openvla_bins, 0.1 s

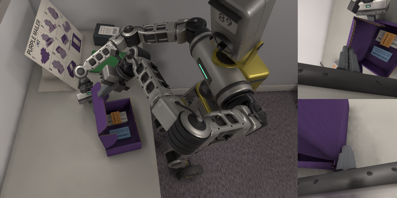R -241 73 949, 32 93 16, -88 35 -32, 0. L -172 -19 749, -67 54 51, 69 20 69, 1. Base. Camera 892, 8 -54 -84

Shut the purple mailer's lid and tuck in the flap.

128 128 128 128 128 128 0 131 129 132 125 116 133 1 128 128 128
